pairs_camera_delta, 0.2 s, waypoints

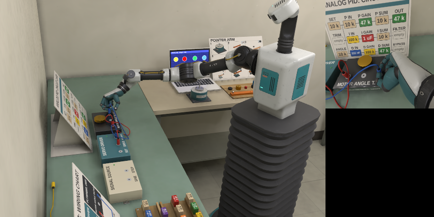R -288 17 1910, -5 97 -24, -100 -5 2, 2, tips 17 34 106, 19 58 108, 6 45 63, -10 43 57, -22 42 52. Base. Camera 977, 4 -89 -46

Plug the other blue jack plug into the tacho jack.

position x=+0 y=+4 z=+2 grip=-2 thumb thumb_x=+2 thumb_y=+18 thumb_z=-11 index index_x=+3 index_y=-17 index_z=-12 middle middle_x=+0 middle_y=+0 middle_z=+1 ring ring_x=+0 ring_y=+0 ring_z=+0 little little_x=+0 little_y=+0 little_z=+0 | base forward=+0 left=+0 turn_left=+0.0
